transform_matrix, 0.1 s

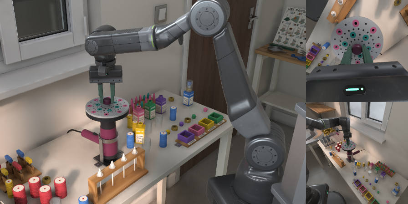R 406 432 260, 0 0 -100, 17 99 0, 27. Base. Camera -715 583 831, 85 -24 -46, -26 -96 2
matrix: -0.985 0.170 0.001 0.406 0.170 0.985 -0.001 0.432 -0.001 -0.001 -1.000 0.260; gripper: 0.027
base: 0.000 0.000 0.000

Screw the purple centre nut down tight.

matrix: -0.792 0.610 -0.001 0.406 0.610 0.792 -0.002 0.431 -0.001 -0.002 -1.000 0.259; gripper: 0.024
